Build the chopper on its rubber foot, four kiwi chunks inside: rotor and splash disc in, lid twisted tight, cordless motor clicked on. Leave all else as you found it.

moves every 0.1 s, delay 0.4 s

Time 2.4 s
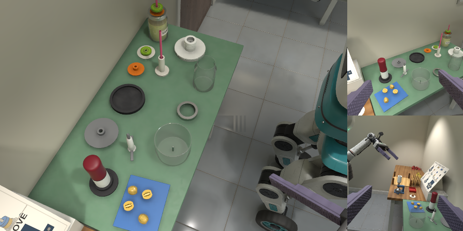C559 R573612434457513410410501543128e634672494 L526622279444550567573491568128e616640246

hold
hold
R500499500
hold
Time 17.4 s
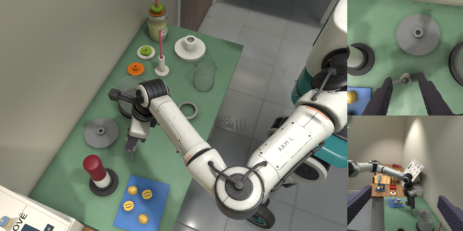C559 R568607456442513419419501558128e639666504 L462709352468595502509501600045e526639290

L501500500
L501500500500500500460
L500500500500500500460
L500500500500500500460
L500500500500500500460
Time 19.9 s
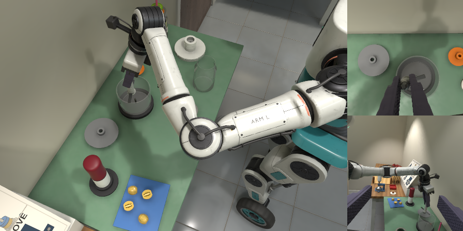C559 R568607456442513419419501558128e639666504 L462683393469595507525501597018e510641322

hold
L500511499
L500521499
L499527499
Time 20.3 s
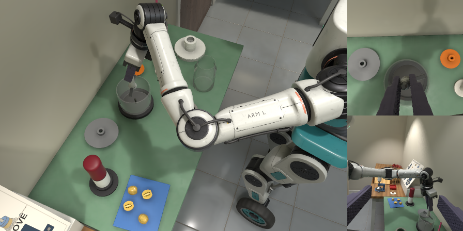C559 R568607456442513419419501558128e639666504 L462685397469595508526501597018e509642325

L500527500
L500522500
L500516500501500500500
L501509500
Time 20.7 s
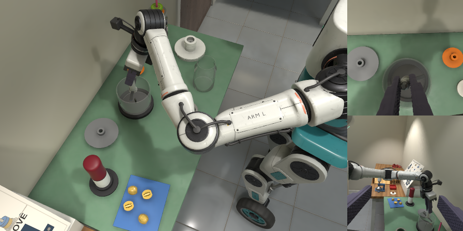C559 R568607456442513419419501558128e639666504 L461692396469595507526501597018e510645323

hold
hold
hold
L499501500
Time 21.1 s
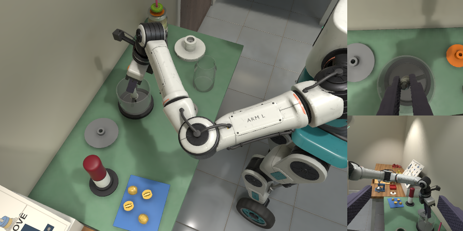C559 R568607456442513419419501558128e639666504 L461700396469595508526500597018e511648322

L499503500499500500500
L500505500
L501505500
L500505500
L500506500
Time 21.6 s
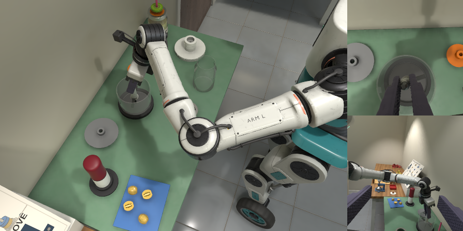C559 R568607456442513419419501558128e639666504 L461700396469595508526501597018e511648323

L500506500
L500506500
L500505500
L500505500
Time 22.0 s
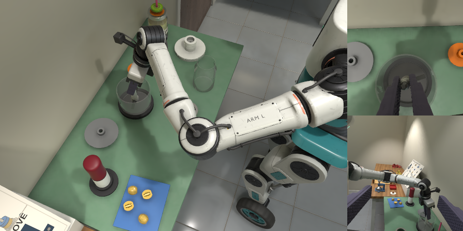C559 R568607456442513419419501558128e639666504 L461703397469595507526501597018e511649323

L500505500
L500506500
L500506500
L500506500
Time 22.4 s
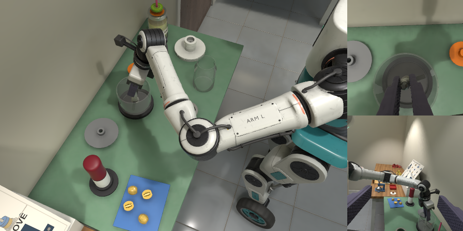C559 R568607456442513419419501558128e639666504 L461705396469595507526501597018e512650323

L500505500
L500505500
L500504500
hold
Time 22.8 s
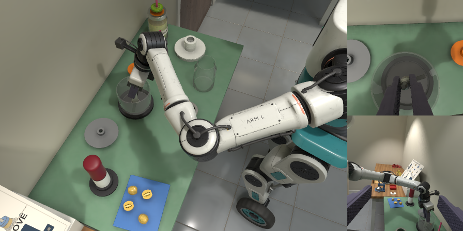C559 R568607456442513419419501558128e639666504 L461708396469595507526501597018e512651323

hold
L500501500500500499528
hold
L500501500500500500500
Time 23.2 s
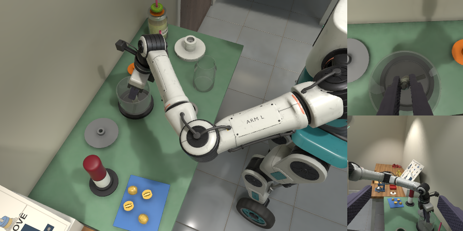C559 R568607456442513419419501558128e639666504 L462709397469595507526501597018e512651323

hold
hold
hold
L502494499
L505482498
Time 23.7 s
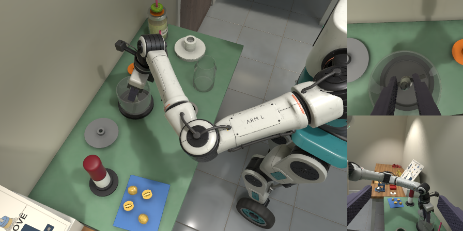C559 R568607456442513419419501558128e639666504 L462710397469595507526501597046e512651323

L509471497
L512465495500499500500
L514466485500496500500
L514472471500493499500
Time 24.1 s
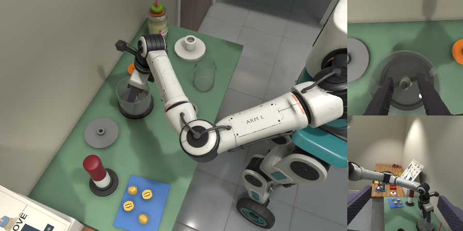C559 R568607456442513419419501558128e639666504 L462708396469595507526501597046e512650322

L513481458500492499500
L512489452500492499500
L512495449499491499500
L511498449499491499500
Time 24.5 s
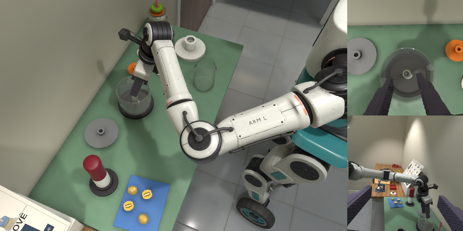C559 R568607456442512419419501558128e639666504 L467693391468595507522500598046e512645315

L510501448500491499500
L510503448500491499500
L510504448500492500500
L509505449500492500500
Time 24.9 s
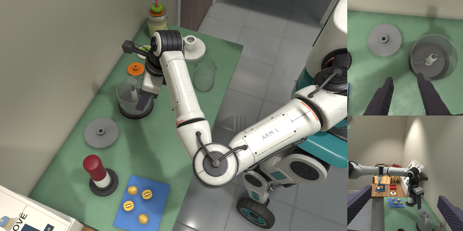C559 R568607456442512419419501558128e639666504 L473689370468595502509501600046e520639297

L509507449500491499500
L509509449500491499500
L508511450500491499500
L508513452500492500500e532477486
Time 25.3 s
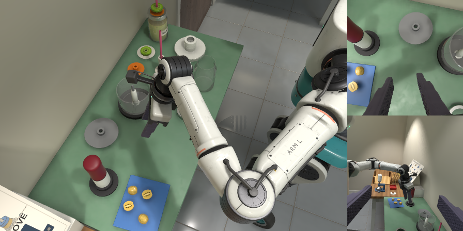C559 R568607456442512419419501558128e639666504 L477690348468595499497500600046e535628280

L507515458500493500500e526484490
L505517469500494500500
L503515481499495500500
L501508492
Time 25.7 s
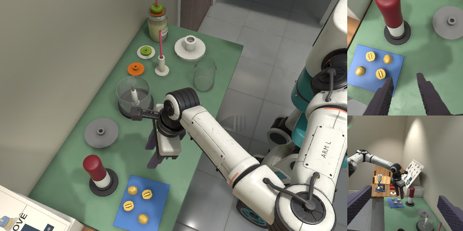C559 R568607456442512419419501558128e639666504 L481694326469595495483500599046e550616272

hold
hold
hold
L497509499
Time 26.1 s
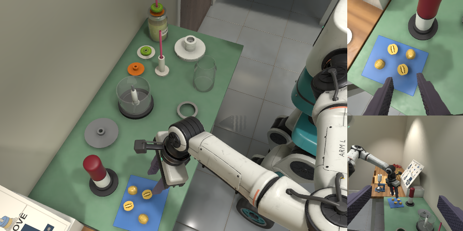C559 R568607456442512419419501558128e639666504 L483701314470595492475500597046e555613270

L494519498
L492527497
L491530497
L491528497
L491524497
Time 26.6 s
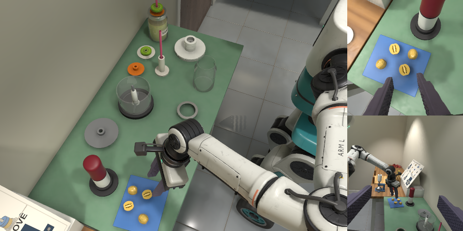C559 R568607456442512419419501558128e639666504 L482704314470595492475500597046e553614271

L494519498
L496514499
L498507500
L499502500
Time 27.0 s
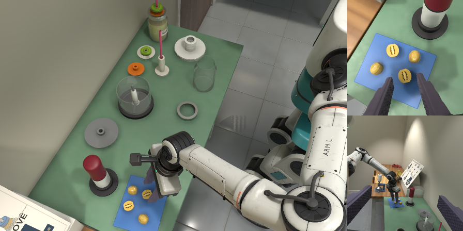C559 R568607456442513419419501558128e639666504 L478716312470595492475500597046e547618273

hold
hold
L500500500500500500496
hold
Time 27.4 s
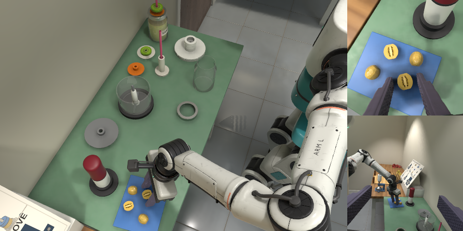C559 R568607456442513419419501558128e639666504 L476721312470595492475500597046e545620274

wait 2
L500499500500500500496
hold
L500500500500500500496
hold
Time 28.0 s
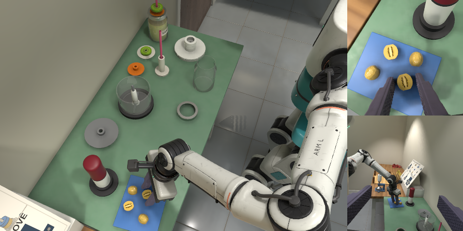C559 R568607456442513419419501558128e639666504 L476721312470595492475500597042e545620274

L500500500500500500496
hold
L500500500500500500496
hold
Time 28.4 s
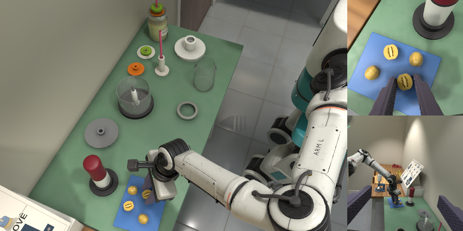C559 R568607456442512419419501558128e639666504 L476721312470595492475500597034e545620274

L500500500500500500496
hold
L500494500501500500496
L500484501501499500500
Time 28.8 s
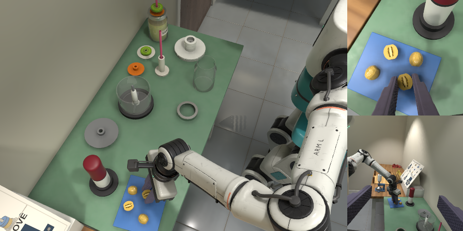C559 R568607456442512419419501558128e639666504 L476721312470595492475500597026e545620274

L497474510500497499506
L494469524500495498500
L492469536501493497500
L490473543501493497500
L488478547501493498500
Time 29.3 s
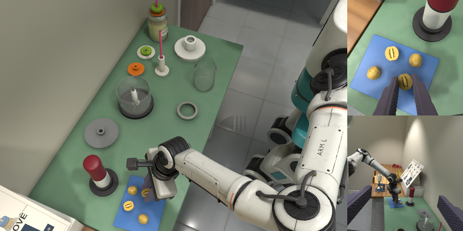C559 R568607456442512419419501558128e639666504 L476714313470595492473500596025e546618273

L488481549501493498500
L488483550501492498500
L488485550501492498500e465523541
L487487550501493498500e468517544
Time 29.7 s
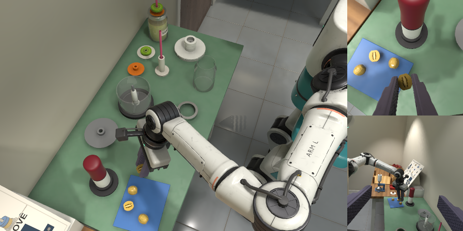C559 R568607456442513419419501558128e639666504 L472702331475596491463499593025e536628280

L487488551501493499500
L488490552501493499500
L488492552501493498500
L488495552501493498500
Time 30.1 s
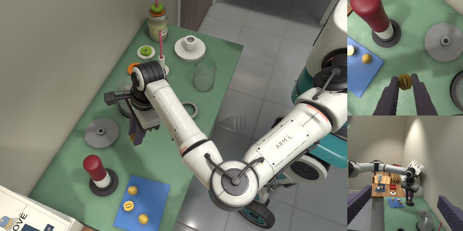C559 R568607456442513419419501558128e639666504 L466695353480597490453499588025e520638297

L488497551501493499500
L489502543501494500500
L492508532501495500500
L495510519501497500500
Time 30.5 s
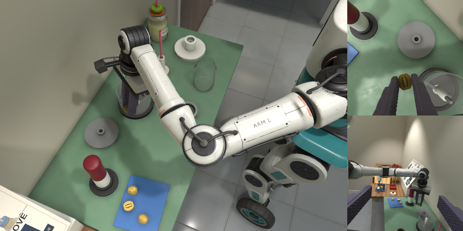C559 R568607456442513419419501558128e639666504 L461692376485598489443500582025e510642321

L498506508501499500500
hold
hold
L499511500
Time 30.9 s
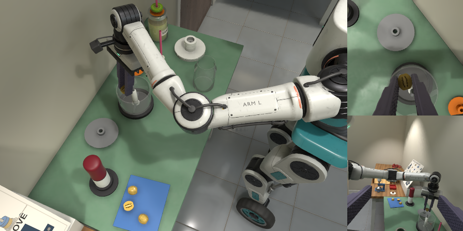C559 R568607456442513419419501558128e639666504 L458694391487598489437501578025e508642337

L498522501
L499530501500500501500
L500532501
L500532500
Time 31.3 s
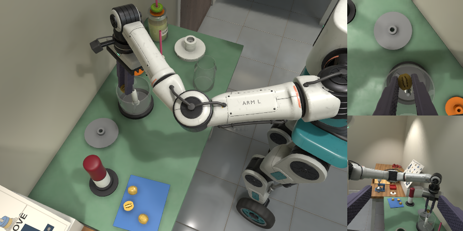C559 R568607456442512419419501558128e639666504 L457696391487599489437500578025e508643337

L499529500
L500524500
L500517501
L500509500
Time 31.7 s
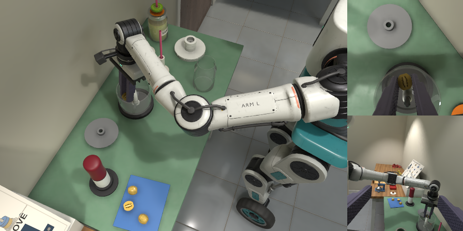C559 R568607456442513419419501558128e639666504 L457710391486598489437500577025e509649337

hold
hold
hold
L500500500500500500514
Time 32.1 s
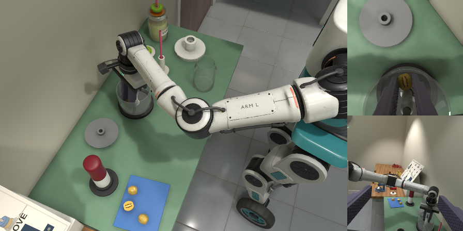C559 R568607456442513419419501558128e639666504 L457718392486598489437500578025e510652338

L500500500500500500507
hold
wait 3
L500493500
L500480500
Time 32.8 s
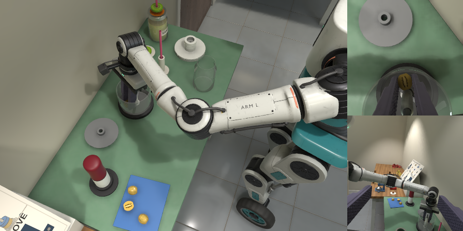C559 R568607456442513419419501558128e639666504 L457718392486598489437499578031e510652337

L500467500
L500460501
L499461496
L498469488499501500500
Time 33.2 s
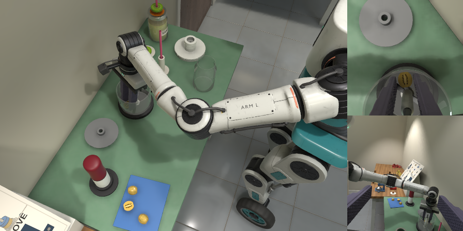C559 R568607456442513419419501558128e639666504 L457715391486598489437499578032e510650337

L497479476499502500500
L497486463499503501500
L498491452499504502500
L500494448499504502500
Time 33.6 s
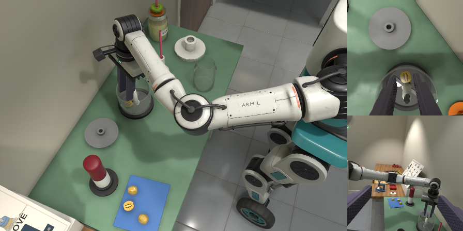C559 R568607456442512419419501558128e639666504 L457699390485598489437499578032e508644335

L502496448499504501500
L504498448498504501500
L507499448498504501500
L510499449499504501500
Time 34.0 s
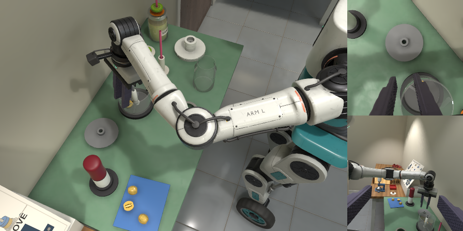C559 R568607456442512419419501558128e639666504 L456693373482598489441499581032e511642318

L512500450499505502500
L513502450498505502500
L515502450498504501500
L518503451499504501500
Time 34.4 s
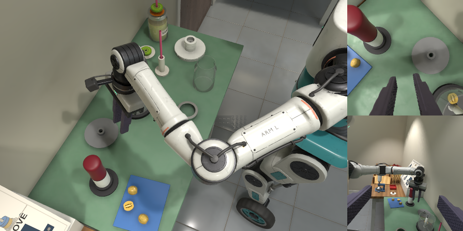C559 R568607456442512419419501558128e639666504 L458692350479597488446499584032e520638298

L520504452499504501500
L522505453499504501500
L523507455499504502500e543473477
L524509457499504502500e542476482
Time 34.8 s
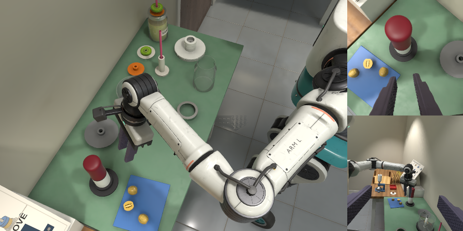C559 R568607456442512419419501558128e639666504 L464693328475596487453499588032e535628280

L523511464499504501500
L519514474499503500500
L512512485499502500500
L505506493
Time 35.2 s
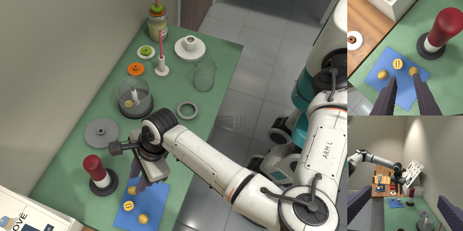C559 R568607456442512419419501558128e639666504 L474696308471595488458499591032e553616270

hold
hold
hold
L496509499500500500514
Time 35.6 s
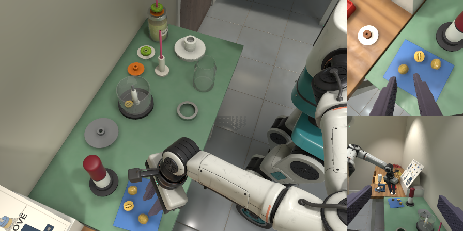C559 R568607456442512419419501558128e639666504 L481701298470595488462500593032e560611268

L492519497
L490527495500500501500
L490530495
L491529496
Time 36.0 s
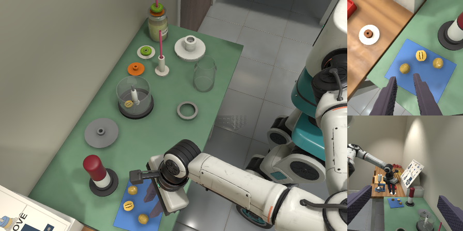C559 R568607456442512419419501558128e639666504 L480702298470595487462500593032e560611269

L491526497
L493520497
L496514498
L498506498
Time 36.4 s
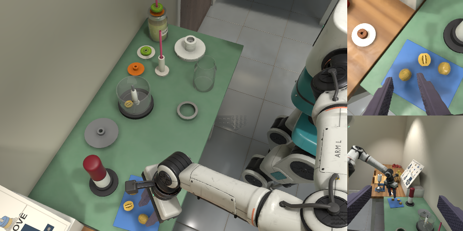C559 R568607456442513419419501558128e639666504 L476714296470594488462500593046e553615270

L499502500
hold
hold
L500499500500500500496
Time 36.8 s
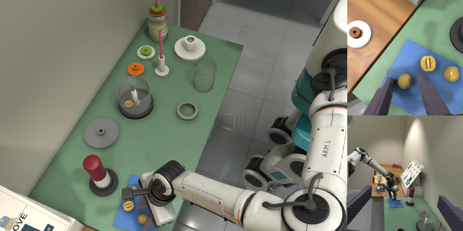C559 R568607456442513419419501558128e639666504 L474721295469594488462500593046e550618271

hold
L500500500
hold
L500500500500500500496
hold
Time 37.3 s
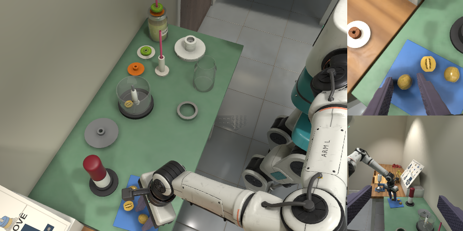C559 R568607456442513419419501558128e639666504 L474721295469594488462500593046e550618272

L500500500500500500496
hold
L500500499500500500496
hold
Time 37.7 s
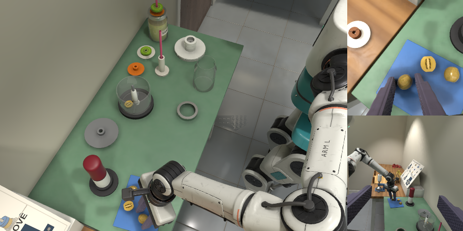C559 R568607456442513419419501558128e639666504 L474721295469594488462500593038e550618272

L500500500500500500496
hold
L500500500500500500496
hold
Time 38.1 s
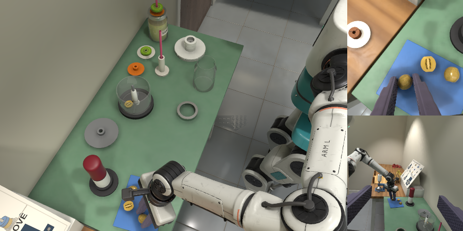C559 R568607456442512419419501558128e639666504 L474721295469594488462500593030e550618271

L500498500500499500496
L500489502
L500479506501499499506
L500472519502498497500
L499470533502497495500
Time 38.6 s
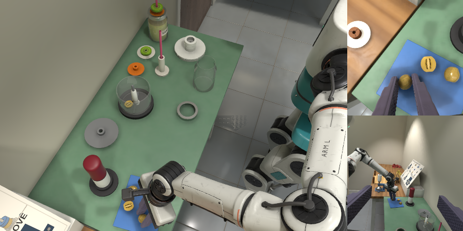C559 R568607456442513419419501558128e639666504 L474721295469594487462500592027e550617271

L498472543503496494500
L497476548503496494500
L497480550503496494500
L497482551503496495500
